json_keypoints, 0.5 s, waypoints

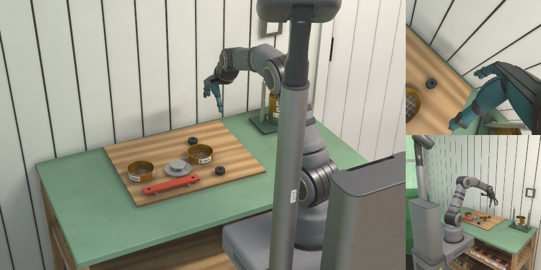R 592 6 165, 0 0 -100, 100 -3 0, 81, tips 13 -15 101, 17 90 104, 3 94 103. Base. Camera -917 750 1096, 77 -36 -53, -43 -90 -1
{"arm": {"points": [592.2, 6.5, 285.2, 542.0, 7.6, 165.1, 642.6, 4.7, 165.2], "thumb": [12.9, -15.5, 100.9], "index": [17.4, 90.5, 103.6], "middle": [3.2, 94.1, 102.6]}, "base": [0.0, 0.0, 0.000]}

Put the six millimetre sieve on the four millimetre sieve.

{"arm": {"points": [547.9, 202.6, 220.3, 497.6, 203.8, 100.4, 597.7, 201.1, 100.2], "thumb": [12.7, -15.5, 100.9], "index": [18.0, 94.0, 101.1], "middle": [3.2, 94.1, 102.5]}, "base": [0.0, -0.1, 0.000]}
